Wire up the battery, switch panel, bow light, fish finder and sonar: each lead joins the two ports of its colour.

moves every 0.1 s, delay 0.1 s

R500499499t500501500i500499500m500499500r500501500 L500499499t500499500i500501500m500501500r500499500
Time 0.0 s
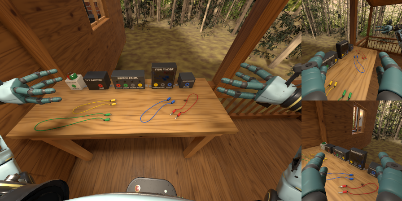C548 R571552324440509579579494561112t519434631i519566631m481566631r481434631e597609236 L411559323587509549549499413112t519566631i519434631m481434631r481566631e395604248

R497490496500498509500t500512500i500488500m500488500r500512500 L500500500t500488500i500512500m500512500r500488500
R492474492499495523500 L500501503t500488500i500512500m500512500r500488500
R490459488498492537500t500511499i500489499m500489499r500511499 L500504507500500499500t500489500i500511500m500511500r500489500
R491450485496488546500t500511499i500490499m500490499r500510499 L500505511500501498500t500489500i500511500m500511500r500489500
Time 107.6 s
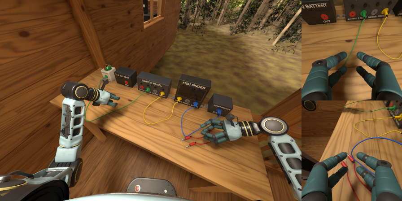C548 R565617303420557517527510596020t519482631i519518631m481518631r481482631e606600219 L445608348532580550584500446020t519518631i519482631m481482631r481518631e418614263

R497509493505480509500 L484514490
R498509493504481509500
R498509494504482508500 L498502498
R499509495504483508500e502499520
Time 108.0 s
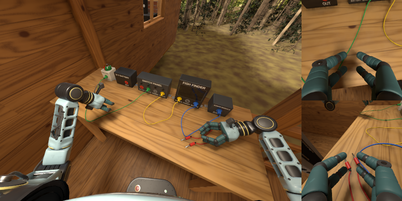C548 R564620301412547500503506600020t519482631i519518631m481518631r481482631e606602225 L438613343527586543584500446020t519518631i519482631m481482631r481518631e411612260

R499509496504486506500e504496518
R499509497503489505500e505495514
R499507498502493503500
R499503498
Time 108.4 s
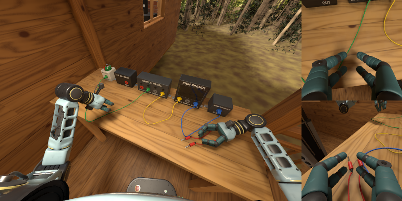C548 R563623299409540486485501599020t519482631i519518631m481518631r481482631e606601230 L438613343527587542584500446020t519518631i519482631m481482631r481518631e411612260

hold
hold
R497505499
R493511498
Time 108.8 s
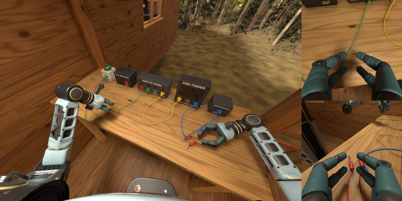C548 R563624299409539484482500598020t519482631i519518631m481518631r481482631e607601231 L438613343527587542584500446020t519518631i519482631m481482631r481518631e411612260

R490517498
R489520497
R490520498500499499500
R492519498
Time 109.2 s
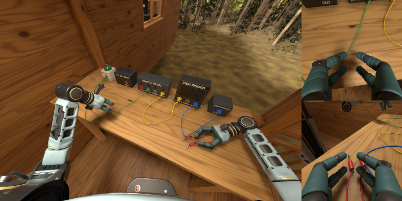C548 R560630298409539483482500598020t519482631i519518631m481518631r481482631e605603231 L438613343527587542584500446020t519518631i519482631m481482631r481518631e411612260

R495515499
R497511499
hold
hold
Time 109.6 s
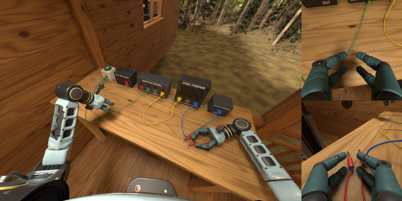C548 R558635298410539483481500598020t519482631i519518631m481518631r481482631e603604232 L438613343527587542584500446020t519518631i519482631m481482631r481518631e411612260

hold
hold
Rt500505500i500495500m500495500r500504500
hold
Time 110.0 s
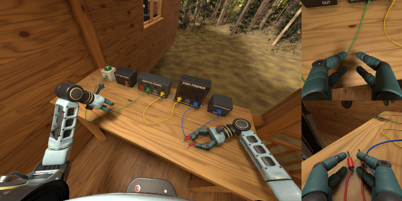C548 R558635298410539483481500598020t519482631i519518631m481518631r481482631e604604232 L438613343527587542584500446020t519518631i519482631m481482631r481518631e411612260

Rt500505500i500495500m500495500r500505500
Rt500505500i500495500m500494500r500505500
Rt500505500i500495500m500493500r500506500
Rt500505500i500495500m500493499r500506500
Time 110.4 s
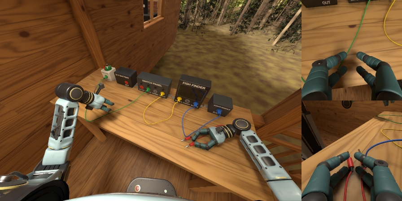C548 R558635298410539483481500598009t519488631i519513631m481516632r481484632e604604232 L438613343527587542584500446020t519518631i519482631m481482631r481518631e411612260

Rt500505500i500495500m500492499r500507499
Rt500505500i500495500m500492499r500507499
Rt500505500i500495500m500492499r500507499
Rt500506500i500494500m500494499r500506500
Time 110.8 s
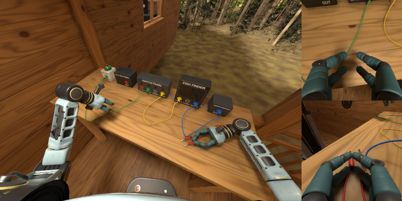C548 R558635299410539483481499598000t519494632i519508632m481512633r481490632e604604232 L438613343527587542584500446020t519518631i519482631m481482631r481518631e411612260

Ri500493499m500497498r500501499
Rt500510495i500485493m500484493r500514494
Rt500520488i500471482m500469483r500528484
Rt500528480i500460468m500457470r500539472
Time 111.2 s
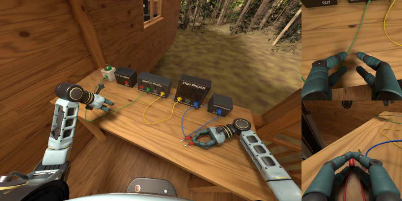C548 R558635299410539483481499598000t519496632i519507633m481511632r481492631e604604232 L438613343527587542584500446020t519518631i519482631m481482631r481518631e411612260

R500501498t500529479i500457464m500455466r500540469
R499494499499501500500r500539469
R498487500499503499500
R497481504498508498500
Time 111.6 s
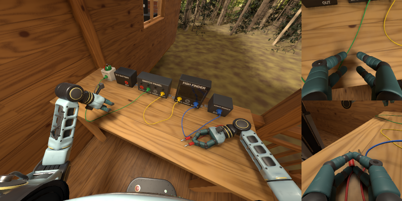C548 R558635298410539483482500598000t519498631i519507633m481510632r481493631e604604232 L438613343527587542584500446020t519518631i519482631m481482631r481518631e411612260

R497480506497513496500r500539468
R496483507495517495500
R496486507494520495500
R496488507493521495500
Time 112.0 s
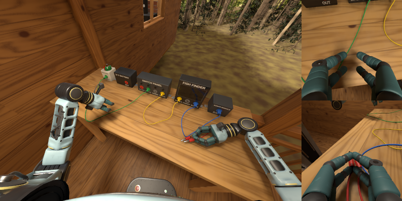C548 R557628301410544496497504600000t519498631i519507633m481510632r481493631e605603228 L438613343527587542584500446020t519518631i519482631m481482631r481518631e411612260

R497490507492522495500
R497491507491521496500
R497492508491521497500
R497492508491521498500
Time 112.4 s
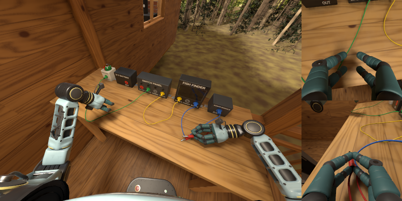C548 R556625304413549511520512597000t519498631i519507633m481510632r481493631e606601221 L438613343527587542584500446020t519518631i519482631m481482631r481518631e411612260

R497493509491522498500
R497493509491522499500
R497493509491521500500
R497493509492521500500
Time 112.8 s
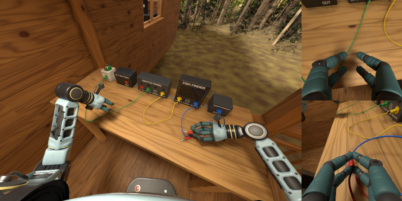C548 R555623308420553527544522587000t519498631i519507633m481510632r481493631e606600217 L438613343527587542584500446020t519518631i519482631m481482631r481518631e411612260

R497493510492522500500
R497493510492522501500
R497493510492522501500
R497493510493522501500
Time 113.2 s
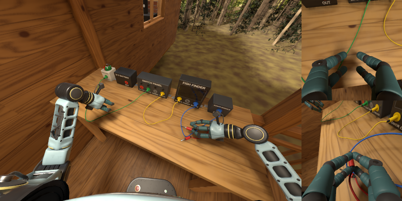C548 R555621312429557542566531568000t519498631i519507633m481510632r481493631e605599214 L438613343527587542584500446020t519518631i519482631m481482631r481518631e411612260

R497494511494523501500
R497494512495523502500
R497493512496523502500
R497493512498523502500
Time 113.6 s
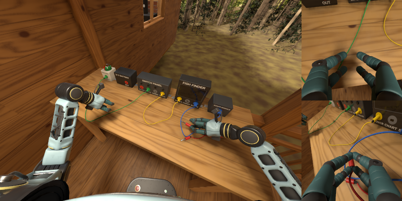C548 R554619316442560555581537546000t519498631i519507633m481510632r481493631e604600213 L438613343527587542584500446020t519518631i519482631m481482631r481518631e411612260

R496493513499524501500
R496493514501524500500
R495493514502523499500
R495493515504523497500
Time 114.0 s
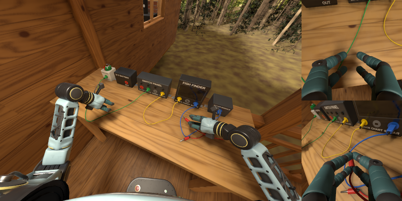C548 R553617322458560568590538522000t519498631i519507633m481510632r481493631e599605214 L438613343527587542584500446020t519518631i519482631m481482631r481518631e411612260

R494494515505522495500
R494494516507522493500
R494495516507521491500e463521514
R494496515508520489500e463518515
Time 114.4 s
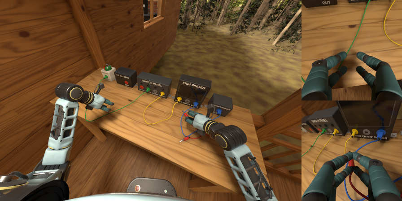C548 R552616327477558578594533503000t519498631i519507633m481510632r481493631e588613217 L438613343527587542584500446020t519518631i519482631m481482631r481518631e411612260

R494497514507519487500
R494497513507518486500
R494498513506517485500
R494499512506518485500
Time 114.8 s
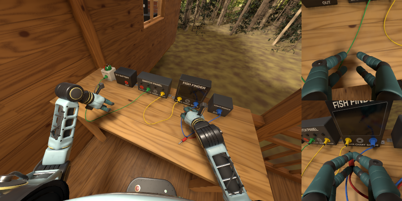C548 R550614332504553585596520483000t519498631i519507633m481510632r481493631e576619222 L438613343527587542584500446020t519518631i519482631m481482631r481518631e411612260

R495500512505518485500
R496501511505518487500
R496503511504517489500
R498505512503514492500
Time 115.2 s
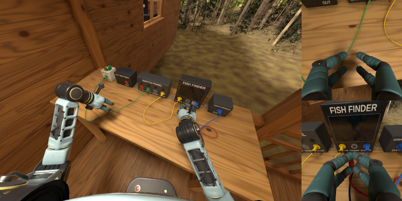C548 R549615337530545584593506464000t519498631i519507633m481510632r481493631e564621228 L438613343527587542584500446020t519518631i519482631m481482631r481518631e411612260

R500507512503511495500e487500517
R501506508
R502503504501503499500
hold
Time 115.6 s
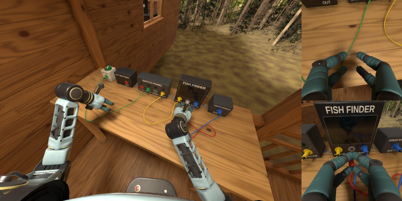C548 R549617341545539580587500451000t519498631i519507633m481510632r481493631e558621233 L438613343527587542584500446020t519518631i519482631m481482631r481518631e411612260

hold
hold
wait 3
R502500499
hold
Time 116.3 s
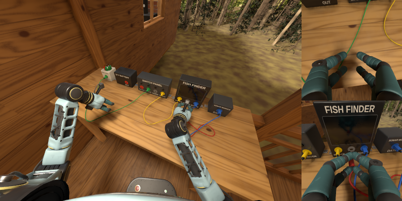C548 R549617341545539580587500451000t519498631i519507633m481510632r481493631e558621233 L438613343527587542584500446020t519518631i519482631m481482631r481518631e411612260

hold
hold
hold
B501503500
B502511500
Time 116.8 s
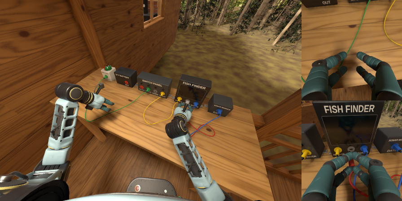C548 R550617341545539580587500451000t519498631i519507633m481510632r481493631e558621233 L438613343527587542584500446020t519518631i519482631m481482631r481518631e411612260

R500499499 B504521500
B505530501
B507538501
B509546501
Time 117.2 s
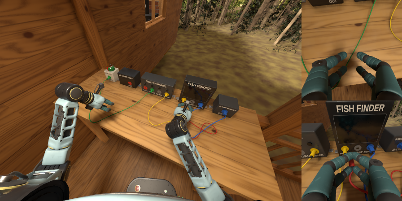C548 R549617341545539580587500451000t519498631i519507633m481510632r481493631e559621233 L437613343527587542584500446020t519518631i519482631m481482631r481518631e412612260

B510553501
B510557501
B511560501
B512562501
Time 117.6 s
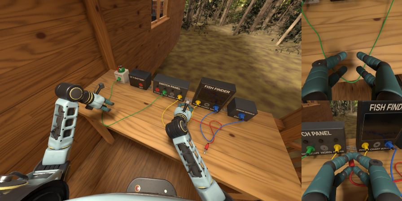C548 R550617341545539580587500451000t519498631i519507633m481510632r481493631e561621232 L438613343527587542584500446020t519518631i519482631m481482631r481518631e414612259

Rm500456465 B512562501
B511561501
B511558501
B510554501
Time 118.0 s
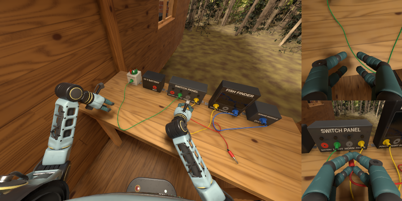C548 R550617341545539580587500451000t519498631i519507633m481510632r481493631e558621233 L438613343527587542584500446020t519518631i519482631m481482631r481518631e411612260

B509548501
B507541501
B506533501
B505524501
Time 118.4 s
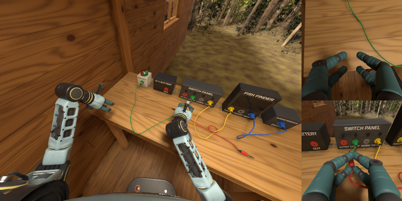C548 R550617341546539580587500451000t519498631i519507633m481510632r481493631e559621233 L438613343527587542584500446020t519518631i519482631m481482631r481518631e412612260

B503515500
hold
hold
B500500500
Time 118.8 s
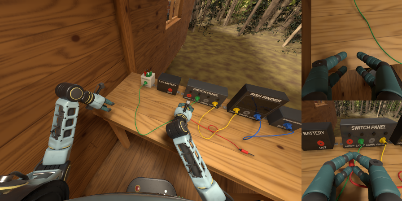C548 R551617341546539580587500451000t519498631i519507633m481510632r481493631e559621233 L439613343527587542584500446020t519518631i519482631m481482631r481518631e412612260

R502501502
R506505514
R513510525
R519515533
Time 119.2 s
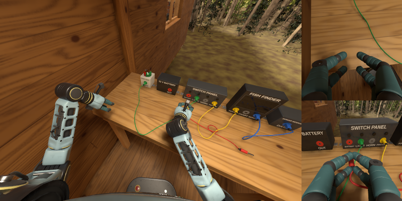C548 R551618344546539580587500451000t519498631i519507633m481510632r481493631e559621234 L438613343527587542584500446020t519518631i519482631m481482631r481518631e412612260

R521517535
R518517530
R514513523e506497518
R509508514e505498512
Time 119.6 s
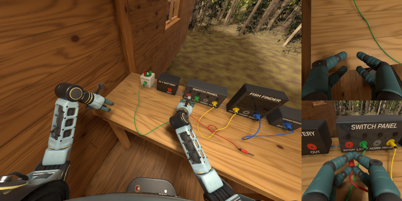C548 R557624355546539580587500450000t519498631i519507633m481510632r481493631e559621241 L438613343527587542584500446020t519518631i519482631m481482631r481518631e411612260

Re503499507
hold
hold
R500499499500501500500
Rt500507494i500481488m500462473r500534476
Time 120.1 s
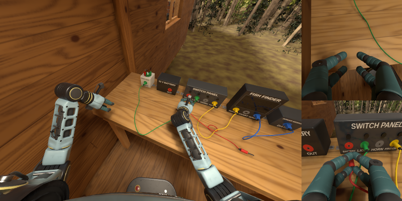C548 R559625358546539580587500451000t519498631i519507633m481510632r481493631e561620244 L438613343527587542584500446020t519518631i519482631m481482631r481518631e411612260

Rt500487500i500507500m500470483r500526484
Rt500487500i500507500
Rt500487500i500507499
Ri500507499
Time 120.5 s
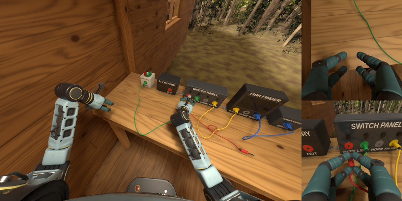C548 R559625358546539580586500450005t519488631i519509632m481510633r481493631e560620244 L438613343527587542584500446020t519518631i519482631m481482631r481518631e411612260

Ri500507499m500473486
hold
hold
hold
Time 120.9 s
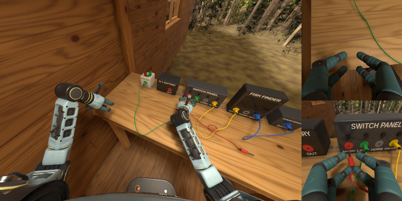C548 R559625358546539580586500450020t519481631i519517631m481511633r481493631e560620244 L438613343527587542584500446020t519518631i519482631m481482631r481518631e411612260

hold
R501501503501502500500
R502501507502504500500
R502501510503506499500
R502501510503507499500
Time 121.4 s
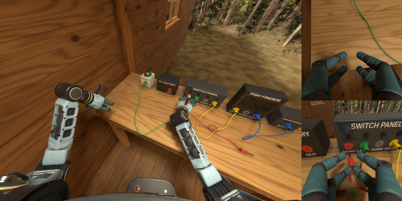C548 R559625358547539579586500449022t519481631i519518631m481511633r481493631e559620245 L438613343527587542584500446020t519518631i519482631m481482631r481518631e411612260

R502500508503506499500
R502500506502504499500
R502499504
R501499501501501500500
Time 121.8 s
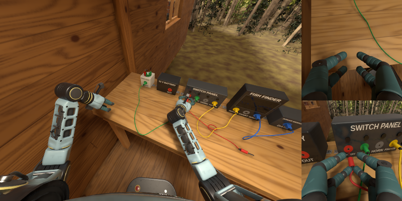C548 R560626362554535577582501442022t519481631i519518631m481511633r481493631e557619249 L438613343527587542584500446020t519518631i519482631m481482631r481518631e411612260

R501500500
R501500499
hold
hold
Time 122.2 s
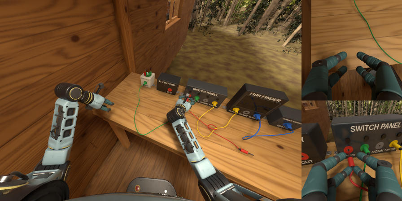C548 R560625363554535576581501442022t519481631i519518631m481511633r481493631e556619250 L438613343527587542584500446020t519518631i519482631m481482631r481518631e411612260

R501500500
R502500502
R503499504501500500500
R503499505
R504499506
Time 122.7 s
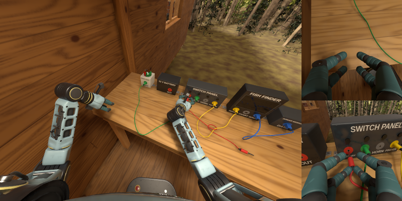C548 R560626364554534576581501442022t519481631i519518631m481511633r481493631e556618250 L438613343527587542584500446020t519518631i519482631m481482631r481518631e411612260

R504499506
R504500505
R503500505
R503500505
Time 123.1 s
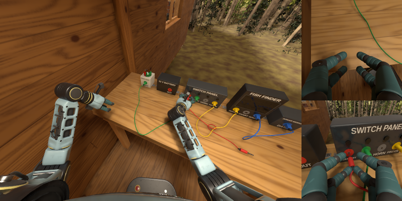C548 R561626366555534577581502442022t519481631i519518631m481511633r481493631e557618252 L438613343527587542584500446020t519518631i519482631m481482631r481518631e411612260

R503500506
R503500506
R504499506
R505500507
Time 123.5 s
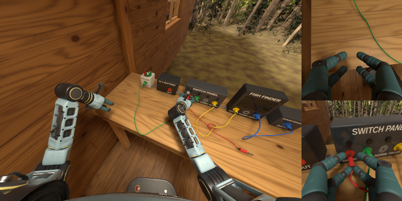C548 R562626368554534577581501442022t519481631i519518631m481511633r481494631e557617254 L438613343527586542584500446020t519518631i519482631m481482631r481518631e411612260

R505500508
R505500507
R506500508
R507500510
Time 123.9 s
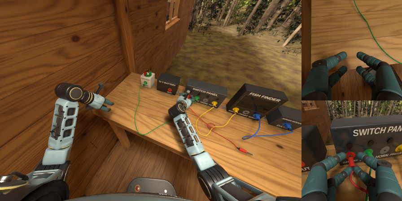C548 R563626370554535577581501442022t519481631i519518631m481511633r481494630e557617256 L438613343527586542584500446020t519518631i519482631m481482631r481518631e412612261

R507500510
R507501510
R507500510
R506500509
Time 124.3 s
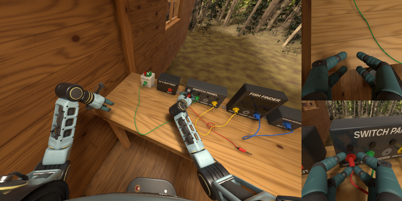C548 R564626372554535576581501442022t519481631i519518631m481511633r481494630e557616258 L438613343527586542584500446020t519518631i519482631m481482631r481518631e412612261

hold
Ri500501500r500517491
Rr500515492
Rm500482492
hold
R505501505
R504500502m500481492r500511495
R503500498e504500499
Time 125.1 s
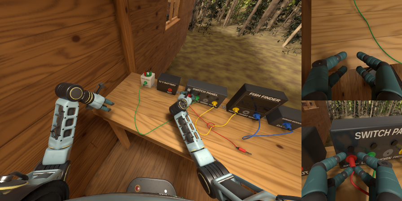C548 R564626373554535576581501442023t519481631i519519631m481513633r481495629e557616259 L438613343527586542584500446020t519518631i519482631m481482631r481518631e412612261

R501500496501500499500
R500501495
R500501495
R500500496
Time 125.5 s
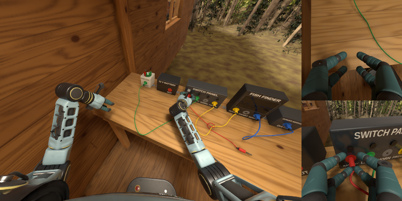C548 R564626372554534577581501442023t519481631i519519631m481512633r481494630e557616257 L438613343527587542584500446020t519518631i519482631m481482631r481518631e411612260

Rr500513494
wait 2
Rt500501501i500499500m500508498r500486501
R499499497m500509497r500484501
R495492494m500509497r500483500
